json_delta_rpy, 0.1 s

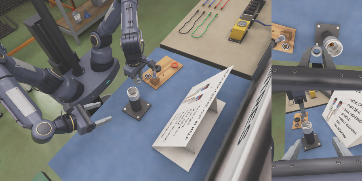R 467 -184 245, 24 86 -45, 96 -27 0, 80. L 464 54 201, 0 1 -100, 0 -100 -1, 28. Base. Camera 850 -328 832, -45 41 -79, 79 60 -14

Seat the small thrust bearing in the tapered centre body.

{"left": {"position": {"x": -0.8, "y": -12.4, "z": -0.1}, "grip": 0.19}}
